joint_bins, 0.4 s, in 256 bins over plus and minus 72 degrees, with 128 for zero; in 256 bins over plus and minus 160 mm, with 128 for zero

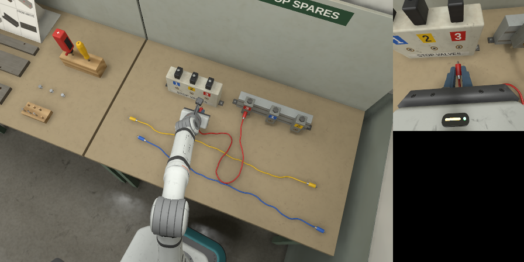R joints -21 19 106 -32 16 41, 669 198 67, 66 10 -74, 14 -99 0, 13. Torso joints 328. Camera 185 -40 1250, 31 17 -93, 46 -89 0

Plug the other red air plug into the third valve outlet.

128 129 127 125 130 132 1 128
